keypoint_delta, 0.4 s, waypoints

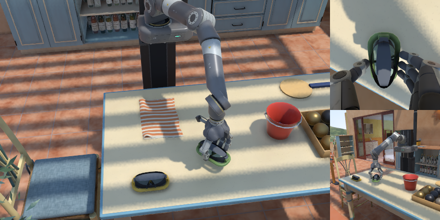R 195 1122 951, 2 100 -2, 70 0 71, 79, tips 0 -55 176, 30 46 178, 0 47 178, -30 49 178. Camera 1203, -1 68 74, 100 2 0

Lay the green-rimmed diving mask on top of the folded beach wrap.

R418453599495501528502501473t500530495i500482497m500482497r500483498
